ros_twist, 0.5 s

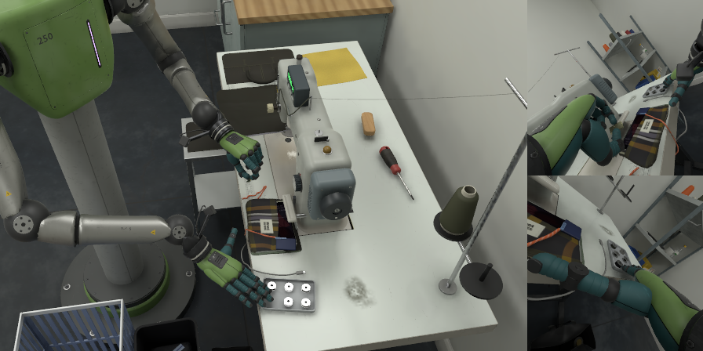R 641 -37 -25, 25 1 -97, 95 20 24, 96, tips 122 1 31, 25 137 105, 4 153 102, -18 145 97, -38 124 85. L 511 185 103, 58 -5 -81, -81 9 -58, 3, tips 18 -33 107, 19 -57 108, 6 -44 64, -10 -42 57, -22 -41 52. Camera 1101 -517 1127, -42 53 -74, 78 63 1

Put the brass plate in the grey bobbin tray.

right_twist: {linear: {x: 0.000, y: 0.001, z: 0.028}, angular: {x: 0.00, y: 0.00, z: 0.00}}
right_gripper: {position: 0.096}
right_thumb: {thumb_x: 0.000, thumb_y: 0.000, thumb_z: 0.000}
right_index: {index_x: 0.000, index_y: 0.000, index_z: 0.000}
right_middle: {middle_x: 0.000, middle_y: 0.000, middle_z: 0.000}
right_ring: {ring_x: 0.000, ring_y: 0.000, ring_z: 0.000}
right_little: {little_x: 0.000, little_y: 0.000, little_z: 0.000}
left_twist: {linear: {x: 0.017, y: -0.014, z: 0.000}, angular: {x: 0.08, y: -0.02, z: -0.09}}
left_gripper: {position: 0.000}
left_thumb: {thumb_x: -0.002, thumb_y: 0.000, thumb_z: 0.001}
left_index: {index_x: 0.000, index_y: 0.000, index_z: 0.000}
left_middle: {middle_x: 0.000, middle_y: 0.000, middle_z: 0.000}
left_ring: {ring_x: 0.000, ring_y: 0.000, ring_z: 0.000}
left_little: {little_x: 0.000, little_y: 0.000, little_z: 0.000}
